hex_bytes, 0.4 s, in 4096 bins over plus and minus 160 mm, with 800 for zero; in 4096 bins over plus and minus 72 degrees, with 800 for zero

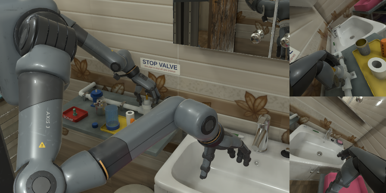R 172 603 715, 0 100 1, 82 -1 57, 96, tips 17 -13 122, 29 106 123, 6 107 125, -18 107 121. L -24 750 1319, 1 100 1, -96 1 29, 38, tips 17 -19 123, 26 -74 124, 6 -74 124, -14 -42 56. Base. Camera 819, -2 48 88, 100 5 0

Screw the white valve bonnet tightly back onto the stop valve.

8008008008008008000008008008008008008008008008008008008007EF8097FE7F97EFA62C258008008008008008008008008008008008007FF8007FF
